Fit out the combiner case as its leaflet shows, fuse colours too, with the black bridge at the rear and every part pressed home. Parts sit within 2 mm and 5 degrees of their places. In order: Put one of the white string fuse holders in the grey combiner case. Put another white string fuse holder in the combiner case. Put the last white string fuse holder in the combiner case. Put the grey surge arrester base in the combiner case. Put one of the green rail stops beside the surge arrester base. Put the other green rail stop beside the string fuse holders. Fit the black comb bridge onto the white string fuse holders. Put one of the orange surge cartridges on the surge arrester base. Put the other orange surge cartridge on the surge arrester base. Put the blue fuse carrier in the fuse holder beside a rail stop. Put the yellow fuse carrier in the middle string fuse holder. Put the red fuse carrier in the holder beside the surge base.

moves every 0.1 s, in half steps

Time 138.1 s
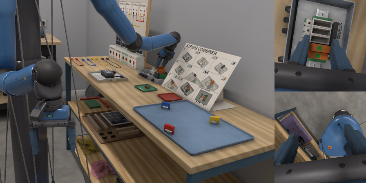C519 R449610417509599493401508489094e388575473 L547599673475587543586500551044e501551597

hold
hold
L498510499
L498516499
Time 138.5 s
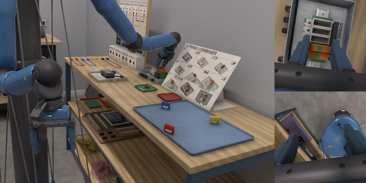C519 R450610417509599492401508489094e388575473 L547600673474587543586500551044e501550597

L498520499
L497520500
L497524500
L497530500497500500500
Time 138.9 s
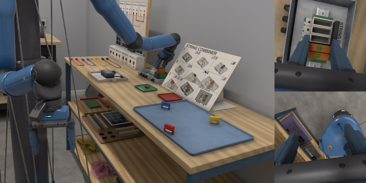C519 R449611416509599493401508489094e388575473 L547601673475586544586499551044e501550597

L500534500
L498540499494500501500
L497540500
L497536500
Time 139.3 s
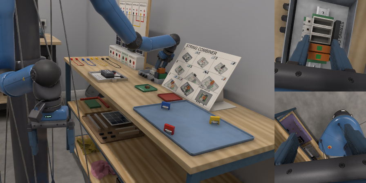C519 R449611416509599493401508489094e388575473 L547602673475587543586499551044e501550597

L497522500
L497512500498500503500
L497504500499500502500
L497496500
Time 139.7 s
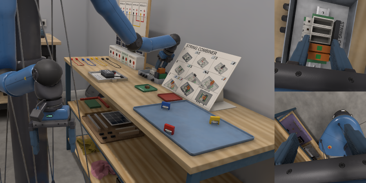C519 R450610417509599492401508489094e388575473 L547602673475587543586500551044e501551597

hold
hold
hold
L500498500502500501510
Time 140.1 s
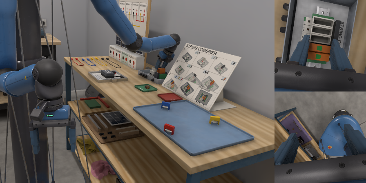C519 R450610417509599492401508489094e388575473 L547602673475587543586500551044e500551597

hold
L499500502
hold
L498500499
hold
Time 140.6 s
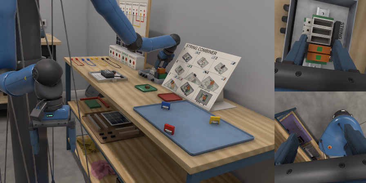C519 R450610417509599492401508489094e388575473 L547602673474586543586500551054e500551597

hold
hold
L500486500
L501468498502500497500
L504446495509500489500
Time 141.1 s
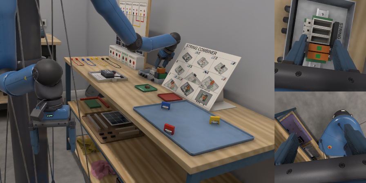C519 R450610417509599492401508489094e388575473 L547599673475586544586499551054e500551596

L503432487514502483500
L502428468520506478500
L502432446523510474500
L500446416516516482500
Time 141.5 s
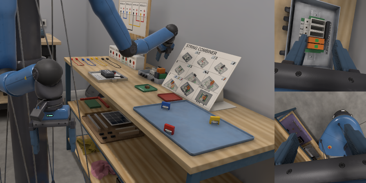C519 R450610417509599492401508489094e388575473 L548584666491582556586478546054e493560587

L497464391511522493500
L497478378507524498500
L496486375504524501500
L496492375503524502500
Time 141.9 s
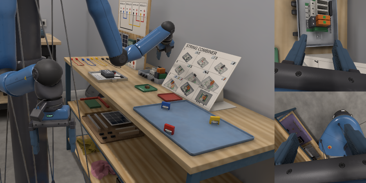C519 R450610417509599492401508489094e388575473 L547577641504579562592472529054e482569572

L496494372503526502500
L496496372503526502500
L497498371502528501500
L496502369502528501500
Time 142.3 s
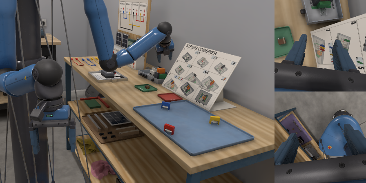C519 R450610417509599492401508489094e388575473 L547576613516577562596473510054e472573561

L496504369500528500500
L497506371500528500500
L496510372500528500500
L497518371500528500500
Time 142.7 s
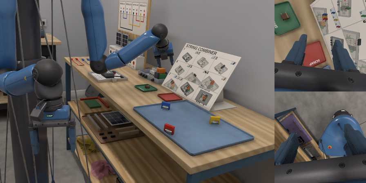C519 R450610417509599492401508489094e388575473 L546577585529576558596472489054e462575556

L497524371500526500500
L497534374499526502500
L497544378498524503500
L496554388503522512500
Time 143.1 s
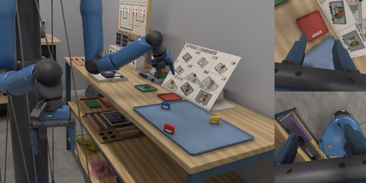C519 R450610417509599492401508489094e388575473 L545584558539576552592473471054e457576555

L496562401511520521500
L497562419515516527500
L496558441515512527500
L497552462512508520500
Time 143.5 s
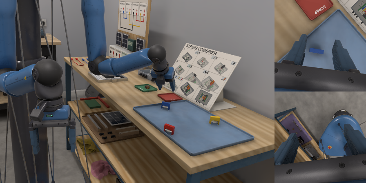C519 R450610417509599492401508489094e388575473 L544597540531577555591493459054e463575550

L497544478509506512500
L499532489
L500520497500500503500
L500510500
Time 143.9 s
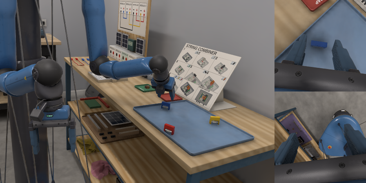C519 R450610417509599492401508489094e388575473 L544604537528577558590500456054e464575549

hold
hold
hold
L503510505
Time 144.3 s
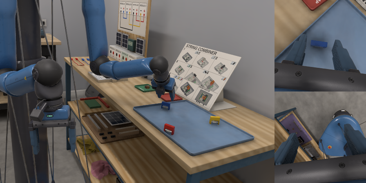C519 R450610417509599492401508489094e388575473 L544604537528577558590500457054e464575549

L507520511
L506524512
L504522511
L504516508
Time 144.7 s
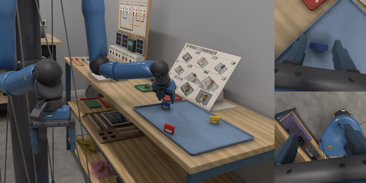C519 R450610417509599492401508489094e388575473 L546609539528577558590500457054e463575549

L502510504
hold
hold
L500500500500500500475
hold
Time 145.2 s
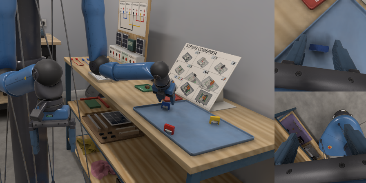C519 R450610417509599492401508489094e388575473 L546611540528577558590500457054e463575550

hold
hold
L500498500
hold
hold
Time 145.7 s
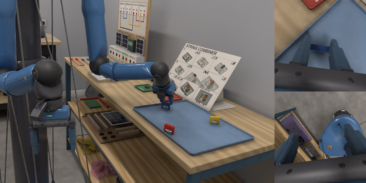C519 R450610417509599492401508489094e388575473 L546611540528577558590500457039e463575550

hold
L501486506
L499472514500498500500
L498462532500494500500
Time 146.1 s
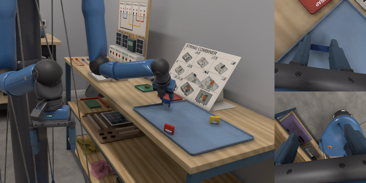C519 R450610417509599492401508489094e388575473 L546607542527577558591500458039e463575550

L498454552500492500500
L498450577500488500500
L498450597501484498500
L496454612501480498500
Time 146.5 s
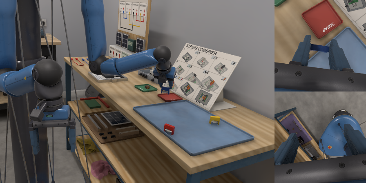C519 R450610417509599493401508489094e388575473 L545596560521577560594500467039e462575553

L497460617500478500500
L495466620502476501500
L496470622503476500500
L498476623503474500500
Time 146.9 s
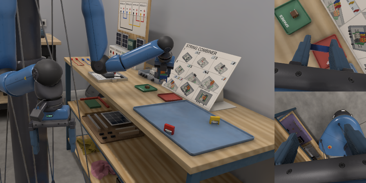C519 R450610417509599493401508489094e388575473 L544589587510577563599500484039e464575555

L497480624503474500500
L495486626500474500500
L497490624500474500500
L497492624503472500500
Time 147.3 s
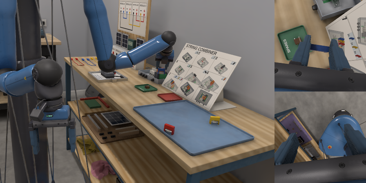C519 R450610417509599493401508489094e388575473 L543586614497577563600500504039e472573560

L497494624503472500500
L497494624500474500500
L498494626500476500500
L498496626501476498500
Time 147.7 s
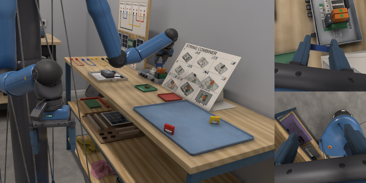C519 R450610417509599493401508489094e388575473 L541585641484577562597501524039e482569571

L497500624501474498500
L498500623500474500500
L497500620500476500500
L498504610501480498500
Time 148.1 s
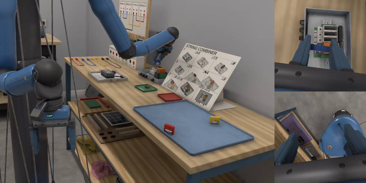C519 R450610417509599493401508489094e388575473 L540586668473577557591501542039e493561586

L499508598501482498500
L500516578501486498500
L500524558501490498500
L502528537500494500500
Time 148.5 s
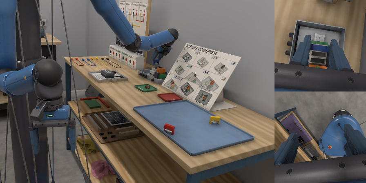C519 R450610417509599492401508489094e388575473 L539590684467577555586500551039e499552598

L502526517
L501520506
L502512501
L500504500
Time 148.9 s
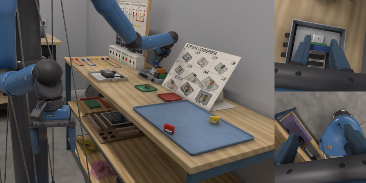C519 R450610417509599492401508489094e388575473 L540594685467577555586500551039e500550599

L500502500
hold
hold
L501502498502498501500
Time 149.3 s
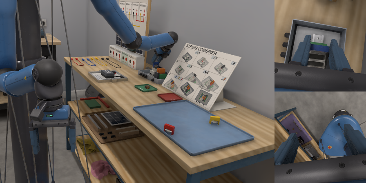C519 R450610417509599492401508489094e388575473 L540594685467577555586500551039e500550599

L501504498
L501504498503500500500
L500506500
L500508500
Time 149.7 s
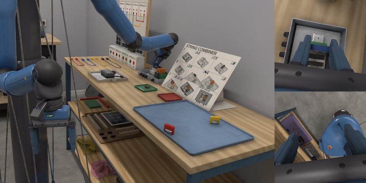C519 R450610417509599492401508489094e388575473 L540595685467576556586500552039e500550599

L500506500
L500506500
hold
hold
hold
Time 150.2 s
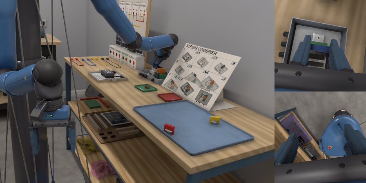C519 R450610417509599492401508489094e388575473 L540596685467576556586500552039e500550599

L500504500
L500508500
L500512500
L500512500
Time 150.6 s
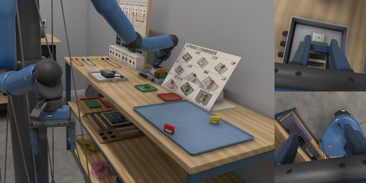C519 R450610417509599492401508489094e388575473 L540598685467576556586500552039e500550599

L500512500
L500512500
L500512500497500500500
L500516500
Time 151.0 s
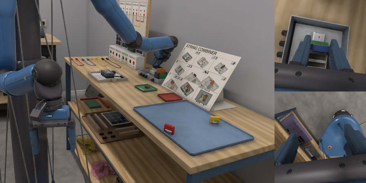C519 R449610417509599493401508489094e388575473 L540600685467576556586500552039e500549600

hold
hold
L500512500
L500508500
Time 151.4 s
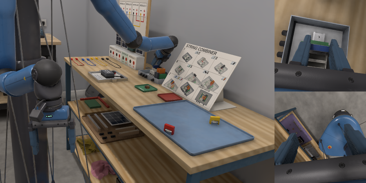C519 R449611417509599493401508489094e388575473 L540600685466576555586500552039e501549600

L500504500500500500500
L500502500
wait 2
L500504500500500500510
hold
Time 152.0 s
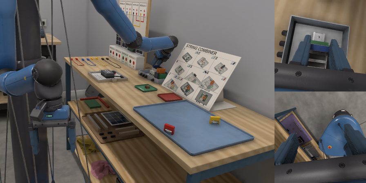C519 R450610417509599492401508489094e388575473 L540600685466576556586500552039e500549599

hold
hold
hold
hold
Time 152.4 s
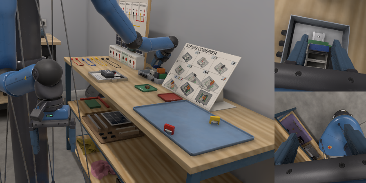C519 R450610417509599492401508489094e388575473 L540600685466576555586500552049e500549599

hold
hold
hold
hold
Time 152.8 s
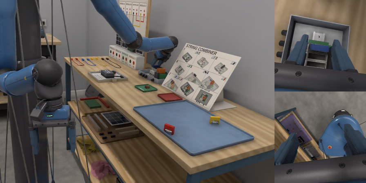C519 R450610417509599492401508489094e388575473 L540600685466576555586500552049e500549599

L500502500
hold
hold
L498488499
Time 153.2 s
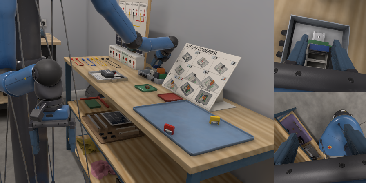C519 R450610417509599492401508489094e388575473 L540600685466576555586500552049e500549599

L500470497500500497500
L504452488503498492500
L509442472507494485504
L520444445513490470500
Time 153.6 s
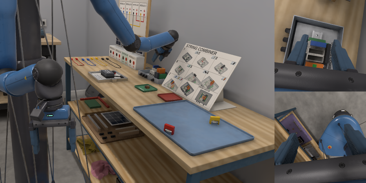C519 R450610417509599492401508489094e388575473 L542589680472577558584490554049e498553596

L530454422517486452500
L537470404514480440500
L543480394509476431500
L545488388501476424500
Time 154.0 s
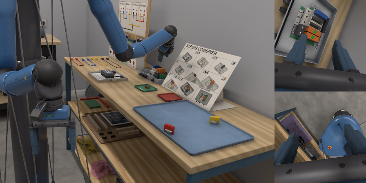C519 R450610417509599492401508489094e388575473 L551583659500578563560450562053e490564582

L544492385491474424500
L546496383480474426500
L547496382470474428500
L544498379459472432500
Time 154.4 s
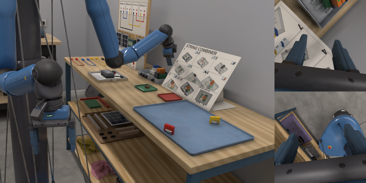C519 R450610417509599492401508489094e388575473 L560581633532579553514441579053e479571571

L545498378450472438500
L543500376442472444500
L542500375435472454500
L540500374427472463500
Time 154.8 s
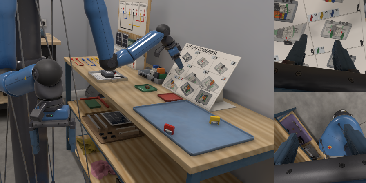C519 R450610417509599492401508489094e388575473 L569581606554579527478482596053e473573565

L540502374423472472500
L537504374420470486500
L536504373418470497500
L534504372420470508500
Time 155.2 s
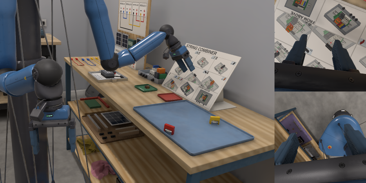C519 R450610417509599492401508489094e388575473 L578581579559580493457539582053e474573563

L533508373424470519500
L530512374428470530500
L529514375433472537500
L528520377443472544500
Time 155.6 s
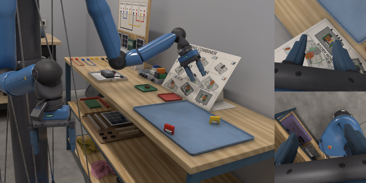C519 R450610417509599492401508489094e388575473 L584584552546581463431558543053e484570562

L525524377451472550500
L524528379458472554500
L526532383467474555500
L524538389476476553500
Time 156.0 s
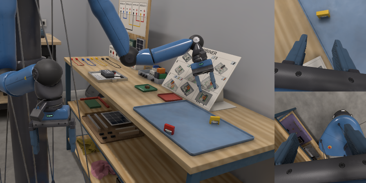C519 R450610417509599492401508489094e388575473 L590591526522582447407533513053e497564558

L521540399485478549500
L517542414490482543500
L514540430494486533500
L511538450497488523500
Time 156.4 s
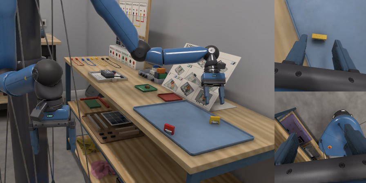C519 R450610417509599492401508489094e388575473 L593600509505582443400506499053e510555551

L506532467499492514500
L502524481499496507500
L502516491500498503500
L501510498
